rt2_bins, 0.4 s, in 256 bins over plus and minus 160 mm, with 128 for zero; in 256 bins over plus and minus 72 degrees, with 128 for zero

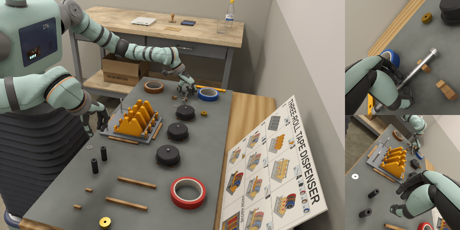R 435 -247 170, 0 -1 -100, 31 95 -1, 22, tips 12 22 105, 20 56 105, 5 56 105. L 591 322 20, 0 0 -100, -100 0 0, 11, tips 14 -23 91, 15 -56 92, 5 -36 62. Base. Camera 775 -786 621, -18 82 -54, 97 25 5

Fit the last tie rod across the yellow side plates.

0 128 128 128 128 128 128 188 128 128 128 128 128 128 128 128 128 128 128 128 128 128 128 249 128 125 128 129 133 128 128 128 128 128 128 128
